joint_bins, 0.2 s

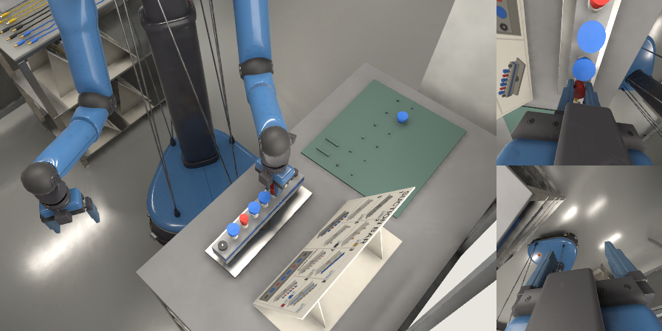R joints 24 9 105 0 -114 -24, 445 -377 145, 0 0 -100, 0 -100 0, 94. L joints -8 11 99 0 -110 -50, 492 159 126, -1 0 -100, -85 -53 0, 22. Torso joints 743. Base. Camera 1078 -38 1207, -53 12 -84, 27 96 -4

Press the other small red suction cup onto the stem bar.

128 128 128 128 128 128 255 128 128 128 128 128 128 124 128 128 128 128
